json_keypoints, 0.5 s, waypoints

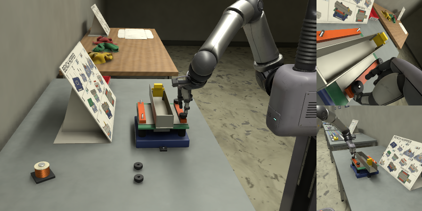R 420 -35 132, 0 0 -100, 18 -98 0, 19, tips 13 17 105, 13 62 106, 5 36 63, -8 34 56. Base. Camera 612 885 522, -11 -92 -38, -99 10 4
{"arm": {"points": [420.5, -35.8, 251.9, 416.8, -16.0, 131.9, 424.0, -54.9, 131.8], "thumb": [12.6, 16.9, 105.0], "index": [13.0, 61.6, 105.8], "middle": [5.2, 36.5, 62.7], "ring": [-8.1, 33.8, 55.8]}, "base": [0.0, 0.0, 0.000]}

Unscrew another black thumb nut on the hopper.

{"arm": {"points": [419.6, -38.5, 228.1, 415.9, -18.6, 108.2, 423.0, -57.7, 108.1], "thumb": [12.8, 16.7, 105.0], "index": [13.0, 61.8, 105.8], "middle": [5.5, 36.5, 62.2], "ring": [-8.2, 34.5, 55.3]}, "base": [0.2, 0.1, 0.000]}
